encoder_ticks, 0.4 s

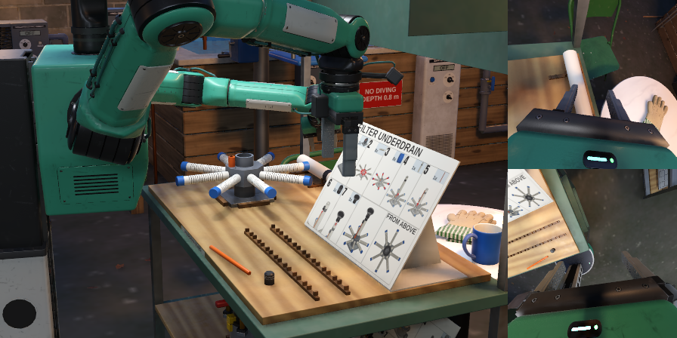R joints -17 128 25 118 -56 76 -142, 460 -350 355, 0 0 -100, 0 -100 0, 110. L joints 69 56 -73 75 -141 81 101, 714 599 129, 27 58 -77, 96 -24 16, 56. Torso joints 696. Base. Camera 85 -1530 698, 18 94 -28, 98 -19 -1
1854,3500,2331,3396,1405,2918,436,110,2829,2684,1214,2896,446,2975,3200,56,696,0,0,2048

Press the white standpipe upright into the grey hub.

1856,3498,2330,3398,1405,2919,437,110,2844,2538,1191,2669,422,3151,3291,56,696,0,0,2048
